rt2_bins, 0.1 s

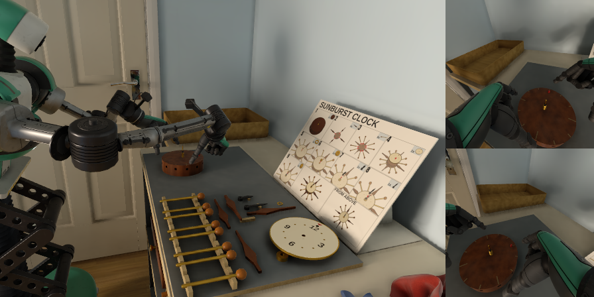R 633 -84 76, -36 35 -87, 70 71 -1, 72, tips 15 -12 123, 15 106 124, 6 44 74, -10 40 66, -22 39 60. L 535 15 80, 36 -34 -87, -70 -72 -1, 72, tips 15 12 123, 15 -106 124, 6 -43 74, -10 -40 65, -22 -39 59. Base. Camera 398 -1029 457, 29 89 -34, 95 -30 3

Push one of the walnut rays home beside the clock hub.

0 128 128 132 128 128 128 77 128 134 129 128 125 129 128 128 128 128 128 128 128 128 128 128 128 131 128 128 128 65 128 128 128 128 128 128 128 128 128 128 128 128 128 128 128 128 128 128
